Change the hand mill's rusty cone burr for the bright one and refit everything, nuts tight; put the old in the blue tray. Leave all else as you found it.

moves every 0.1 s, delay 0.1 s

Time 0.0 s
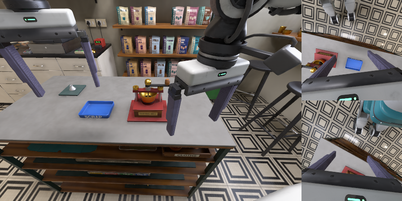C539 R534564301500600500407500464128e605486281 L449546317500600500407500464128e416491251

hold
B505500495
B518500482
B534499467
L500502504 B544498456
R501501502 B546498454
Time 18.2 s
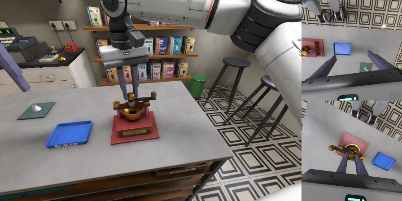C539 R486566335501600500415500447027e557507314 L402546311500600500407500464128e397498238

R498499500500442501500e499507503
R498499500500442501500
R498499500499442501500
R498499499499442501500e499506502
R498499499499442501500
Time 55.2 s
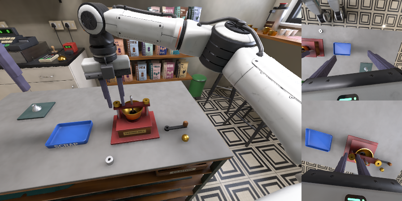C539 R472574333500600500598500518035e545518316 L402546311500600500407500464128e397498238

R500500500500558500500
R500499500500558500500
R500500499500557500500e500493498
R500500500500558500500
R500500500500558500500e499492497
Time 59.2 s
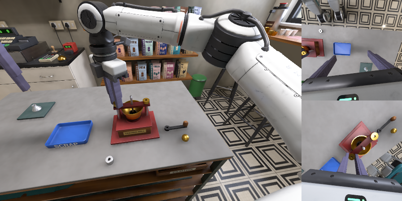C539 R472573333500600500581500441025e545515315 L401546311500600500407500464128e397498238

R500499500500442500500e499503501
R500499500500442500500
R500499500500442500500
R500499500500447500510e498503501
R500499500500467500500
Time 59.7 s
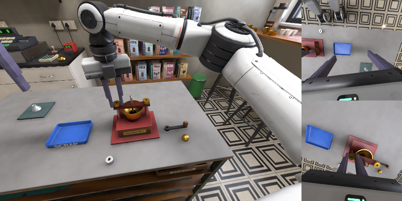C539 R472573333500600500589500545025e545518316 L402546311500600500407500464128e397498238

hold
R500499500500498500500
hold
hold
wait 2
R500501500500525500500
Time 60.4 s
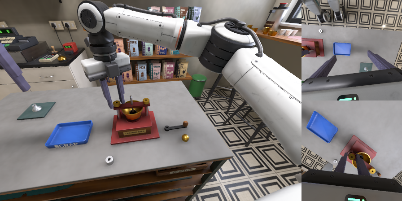C539 R472573333500600500579500561035e545519316 L402546311500600500407500464128e397498238

R500501500500550500500
R500501500500557500500e501493498
R500500500500557500500
R500500499500558500500
R500500500500558500500e499494498
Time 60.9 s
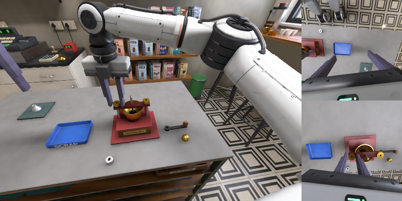C539 R472573333500600500599500485035e545517316 L401546311500600500407500464128e397498238

R500500500500558500500
R500499500500558500500e500494498
R500500500499558500500
R500500500499558500500e499492497
R500501500500557500500
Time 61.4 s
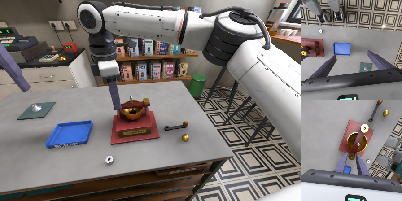C539 R472573333500600500530500405035e545514315 L402546311500600500407500464128e397498238

R500499500500557500500
R500500499500558500500e500491496
R500500500500558500500
R500499500500558500500
R500500500500558500500e499492496
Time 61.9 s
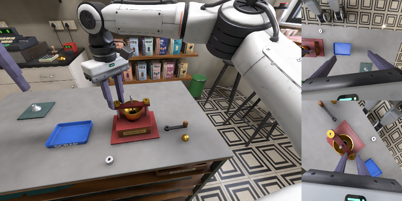C539 R472573333500600500429500430035e545509313 L401546311500600500407500464128e397498238

R500500500500557500500
R500500500500557500500e498490495
R500500500500558500500
R500500500500558500500e499491494
R500500500500558501500
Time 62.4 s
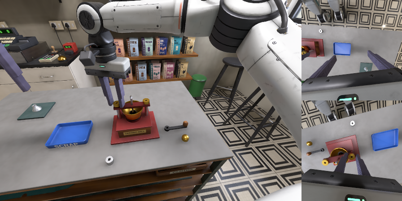C539 R472574333500600500405500533035e544505311 L402546311500600500407500464128e397498238

R500499500500554501465e498491495
R500500500500533500500
R500500500500511500500
hold
hold
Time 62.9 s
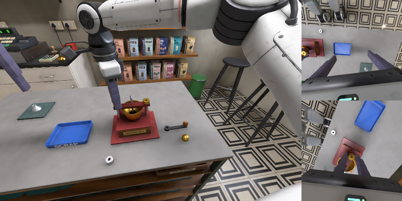C539 R472573333500600500452500588035e543501308 L402546311500600500407500464128e397498238

hold
R500500500500496500500
R500499500500475500500
R500499500500453500500e502507504
R500499500500444500500
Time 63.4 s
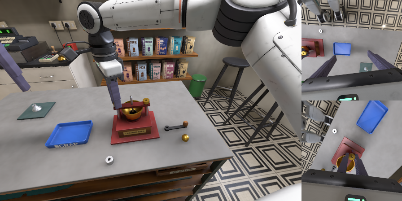C539 R472573333500600500438500579025e544502309 L402546311500600500407500464128e397498238

R500499500500443500500e502508505
R500499500500443500500
R500499500500442500500
R500499501500442500500e500507504
R500499501500442500500
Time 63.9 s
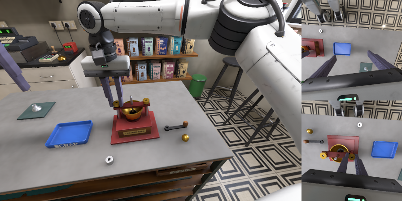C539 R472573333500600500402500482025e545507312 L402546311500600500407500464128e397498238

R500499500500442500500
R500499500500442500500e500505502
R499499500500442500500
R499499500500443500500
R499499500500443500500e499506502
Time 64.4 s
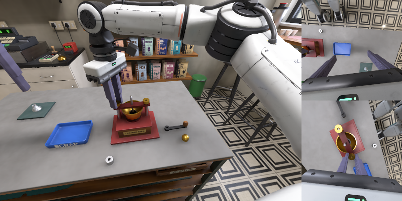C539 R472573333500600500472500404025e545511314 L401546311500600500407500464128e397498238

R499499500500442500500
R499499500500442500500
R499499500500442500500e499506502
R499499500500442500500
R499499500500442500500e500503501
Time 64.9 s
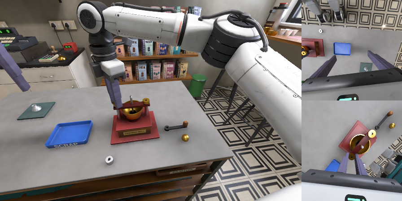C539 R472573333500600500573500432025e545515315 L402546311500600500407500464128e397498238

R500499500500442500500
R500499500500442500500
R500499500500442500500e499504501
R500499500500446500510
R500499500500467500500
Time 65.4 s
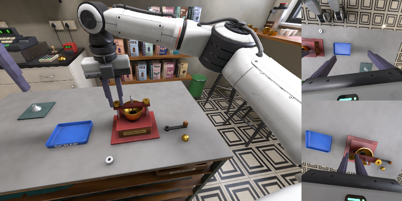C539 R472573333500600500594500535025e545518316 L401546311500600500407500464128e397498238

R500499500500489500500
R500499500500498500500
hold
hold
hold
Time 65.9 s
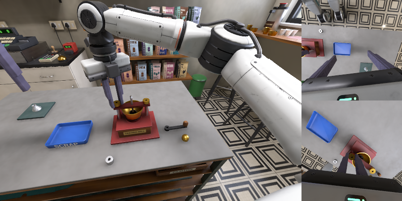C539 R472573333500600500579500561025e545519317 L402546311500600500407500464128e397498238

hold
R500500499500504500500
R500501499500525500500
R500501500500547500500e501493498
R500501500500556500500
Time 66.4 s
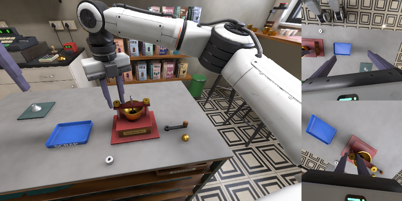C539 R472573333500600500588500547035e545519317 L402546311500600500407500464128e397498238

R500500500500557500500
R500500500499557500500e500495498
R500500500500558500500
R500500500500558500500
R500500500500558500500e500493498
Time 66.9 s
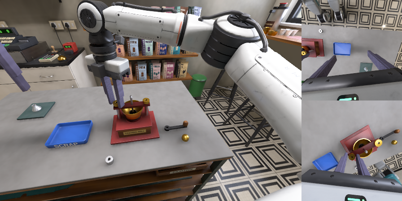C539 R472573333500600500583500444035e545515315 L401546311500600500407500464128e397498238

R500500501500558500500
R500499500500558500500
R500500499500558500500e500493497
R500500500500557500500
R500500500500557500500e499491496
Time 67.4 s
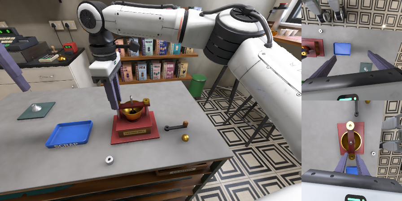C539 R472573333500600500487500401035e545512314 L401546311500600500407500464128e397498238

R500500500499558500500
R500499500500558500500
R500500500500558500500e500491496
R500500500500558500500
R500500500500558500500e499490495
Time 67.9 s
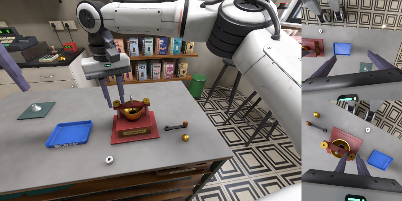C539 R472573333500600500405500467035e544508312 L402546311500600500407500464128e397498238

R500500500500557500500
R500499500500557501500
R500500500500558500500e499490493
R500500500500554500465
R500500500500533500500
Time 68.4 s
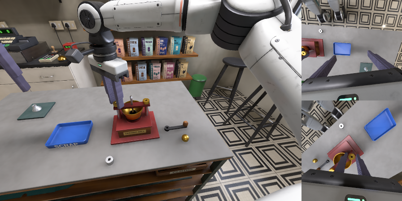C539 R472573333500600500429500570035e544503309 L401546311500600500407500464128e397498238

R500500500500511500500
hold
hold
hold
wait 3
R500499500500476500500
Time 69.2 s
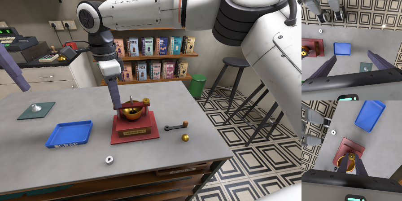C539 R472573333500600500452500588025e543502309 L402546311500600500407500464128e397498238

R500499500500451500500e503507505
R500499500500443500500
R500499500500442500500e502508505
R500499500500442500500
R500499500500442500500e501508504
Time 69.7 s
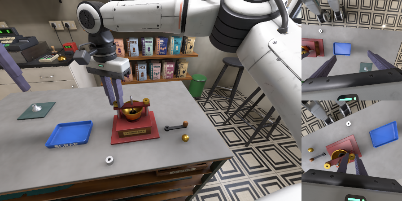C539 R472573333500600500407500536025e544505311 L402546311500600500407500464128e397498238

R500499500499442500500
R500499500500443500500e501507504
R500499500500443500500
R500499500500442500500e500507503
R500499500500442500500
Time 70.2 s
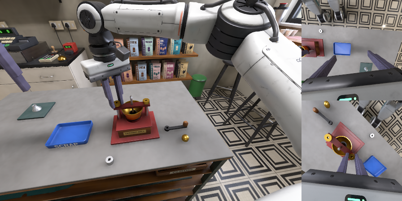C539 R472573333500600500433500425025e545510313 L402546311500600500407500464128e397498238

R500499500500442500500e500506502
R500499500500442500500
R500499500500442500500
R500499500500442500500e500505502
R500499500500442500500
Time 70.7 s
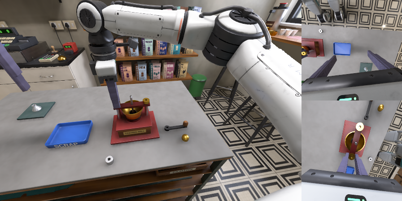C539 R472573333500600500537500407025e545514315 L402546311500600500407500464128e397498238

R500499500500442500500e499505502
R500498500500443500500
R500498500500443500500e499503501
R500497500500442500500
R500498500500442500500
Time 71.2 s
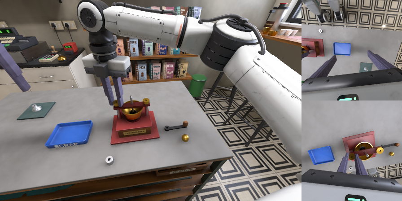C539 R472572333500600500600500491025e545517316 L402546311500600500407500464128e397498238

R500498500500446500500e499501500
R500499500500467500500
R500499500500489500500
R500500500500498500500
hold
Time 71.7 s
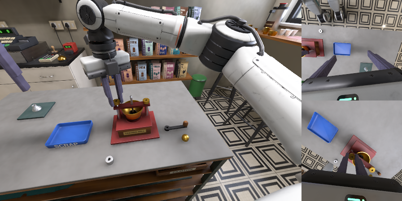C539 R472571333500600500579500561025e545518316 L401546311500600500407500464128e397498238

R500499499500503500500
R499492498500520500500
R496486494500539500500
R488490481500548500500
R479498468500551499500e484486490
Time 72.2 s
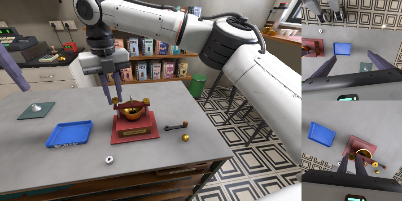C539 R471568332499600500594501534025e544516315 L402546311500600500407500464128e397498238

R473510461500552499500e481486488
R472522458500553500500e480496491
R476537463500554501500e482506495
R482549471500555501500e484512498
R488555481499555501500e487516500
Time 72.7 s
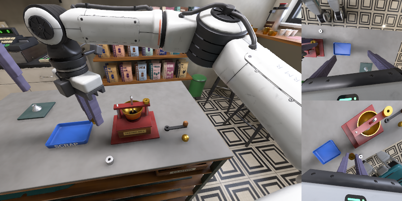C539 R458577312500600501580500440025e533513311 L402546311500600500407500464128e397498238

R492556489499554501500e490517501
R496547494500552500500e492516501
R499534498500548500500e495509500
R500523500500534501500
R500514500500518500500
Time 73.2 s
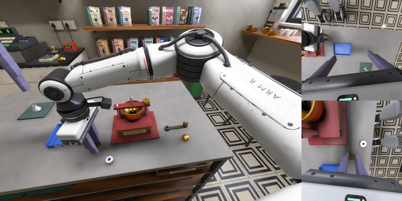C539 R455603305500600500501500400025e528521310 L402546311500600500407500464128e397498238

R500507500500508500500
hold
hold
R500500501500500500513
hold
hold
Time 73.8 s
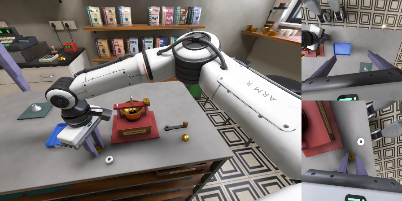C539 R454608305500600500475500403025e527522311 L402546311500600500407500464128e397498238

hold
R500499500500501500500
R500489500500514500500
R501477500500529500500
R503461501500538500500e506473494
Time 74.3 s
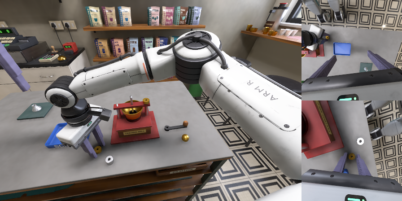C539 R454606305500600500467500406038e528521310 L402546311500600500407500464128e397498238

R506447504500542500500e510465492
R513441509500546500500e516464492
R520443514499549500500e522466493
R529450520499551500500e529470495
R537458526500553499500e534473496
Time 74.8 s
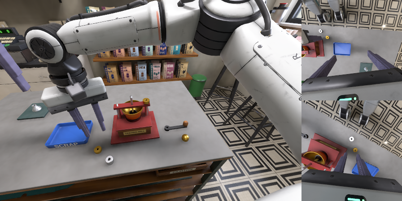C539 R460578309499600500408500461038e535503307 L402546311500600500407500464128e397498238

R544468530500553499500e538478497
R548477533500552500500e540483497
R550486535499552500500e540488497
R550493535499551500500e537492498
R543502530500548499500e529495498
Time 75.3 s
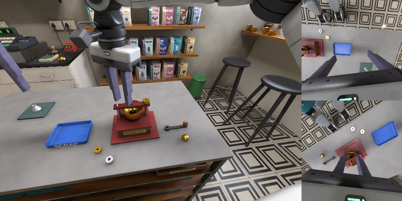C539 R484562326499600500418499557038e557492305 L401546311500600500407500464128e397498238

R533510523500545499500e520498498
R520513514500541499500e510498497
R509513506500536499500e502497497
R502508502501522499500
hold
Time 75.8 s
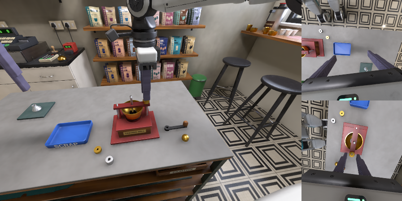C539 R500566337500600499481501598038e567490304 L401546311500600500407500464128e397498238

R500500500500501500500
hold
hold
hold
R500508500
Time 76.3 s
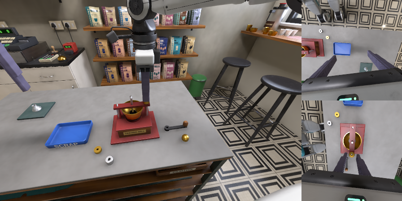C539 R500567337500600500494500600038e566490304 L402546311500600500407500464128e397498238

R500515500
R500515500
R500512500500500500462
R500507500
hold
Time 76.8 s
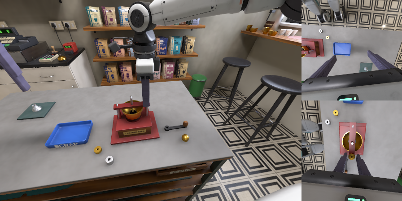C539 R500574337500600500494500600038e566492305 L402546311500600500407500464128e397498238

hold
hold
hold
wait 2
R500499500500475500500e502503503
R500499500500450500500
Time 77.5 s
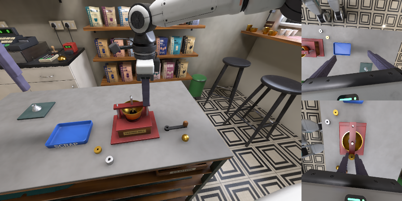C539 R500574337500600500494500600025e567492306 L402546311500600500407500464128e397498238

R500498500500443500500
R500498500500443500500e505512507
R500498500500442500500
R500498500500442500500e504511506
R500498500500442500500
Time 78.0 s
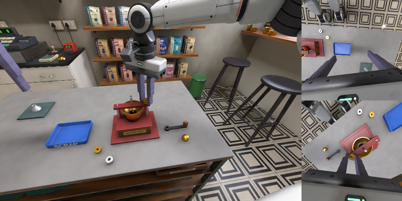C539 R500574337500600500411500546025e569499310 L401546311500600500407500464128e397498238

R500498500500442500500e503510506
R500498500500442500500
R500498500500442500500e502508504
R500498500500442500500
R500498500500442500500
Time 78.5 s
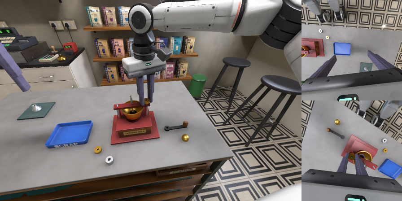C539 R500574337500600500414500450025e571505313 L402546311500600500407500464128e397498238

R500498500500443500500e501508504
R500498500500443500500
R500498500500442500500e500507503
R500498500500442500500
R500498500500442500500e500507503
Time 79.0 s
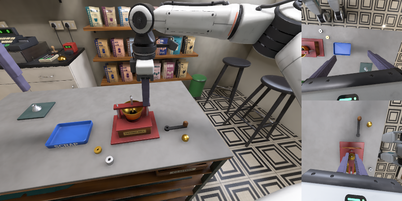C539 R500574337500600500517500401025e572510315 L402546311500600500407500464128e397498238

R500498500500442500500
R500498500500442500500
R500498500500442500500e499506502
R500498500500442500500
R500498500500442500500e499505502
